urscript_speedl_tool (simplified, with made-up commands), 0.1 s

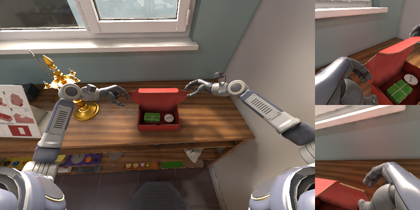R 172 456 475, -77 64 -1, -1 0 100, 33, tips 15 23 124, 23 71 125, 6 71 125, -10 40 66, -21 39 60. L -174 461 413, 62 78 -10, -32 13 -94, 34, tips 15 -22 124, 23 -71 126, 7 -71 125, -10 -40 66, -22 -39 60. Base. Head 0 50. Camera 632, 0 77 64, 100 0 0

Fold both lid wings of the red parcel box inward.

right: speedl(in_tool([0.006, -0.002, 0.045, 0.00, 0.00, 0.00]), a=5)
right: rq_move(168)
right: set_thumb([0.000, 0.000, 0.000])
right: set_index([0.000, 0.000, 0.000])
right: set_middle([0.000, 0.000, 0.000])
right: set_ring([0.000, 0.000, 0.000])
right: set_little([0.000, 0.000, 0.000])
left: speedl(in_tool([-0.027, -0.073, -0.067, 0.38, 0.30, -0.57]), a=5)
left: rq_move(164)
left: set_thumb([0.000, 0.000, 0.000])
left: set_index([0.000, 0.000, 0.000])
left: set_middle([0.000, 0.000, 0.000])
left: set_ring([0.000, 0.000, 0.000])
left: set_little([0.000, 0.000, 0.000])
set_base([0.000, 0.000, 0.00])
set_head([0.00, 0.00])
